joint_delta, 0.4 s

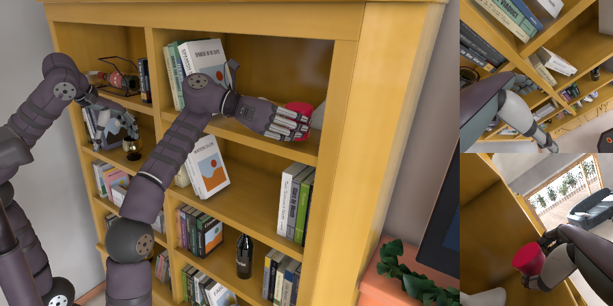R joints 107 -32 109 52 -62 89 135, 540 -294 1691, 79 -51 -34, -52 -85 7, 54, tips 17 7 140, 21 76 140, 4 76 140, -13 73 136, -27 71 121. L joints -5 -9 42 67 -34 103 28, 343 195 1564, 0 0 -100, -100 0 0, 114, tips 15 24 137, 21 -109 141, 4 -109 140, -13 -110 136, -28 -111 118. Torso joints 580. Camera -112 -594 1934, 71 55 -43, 62 -79 1

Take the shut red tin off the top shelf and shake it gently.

R489503494509497501503485t500539491i499476494m501487496r500493498l500500500 L500500500501500499500500
